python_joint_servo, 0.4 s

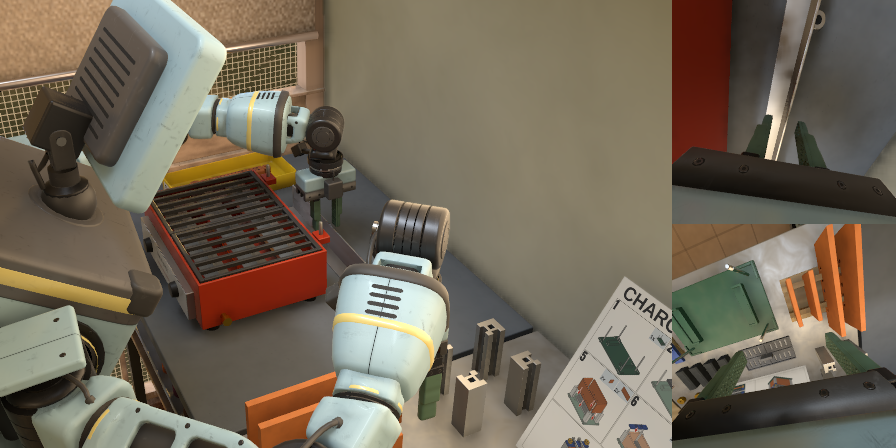R joints 129 56 -69 104 -78 115 -129, 477 -319 242, 0 0 -100, 0 100 0, 110. L joints 124 43 -97 70 93 -85 -58, 628 340 55, 1 0 -100, 100 8 1, 33. Torso joints 344. Base. Camera 107 -1007 943, 32 79 -53, 93 -37 0
right.servo_j([2.258, 0.983, -1.213, 1.810, -1.369, 2.007, -2.256])
right.gripper.move(0.110)
left.servo_j([2.166, 0.742, -1.695, 1.225, 1.632, -1.486, -1.010])
left.gripper.move(0.033)
torso.move(0.344)
base.move(0.000, 0.000, 0.000)

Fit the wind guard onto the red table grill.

left.servo_j([2.138, 0.741, -1.695, 1.222, 1.619, -1.461, -1.010])
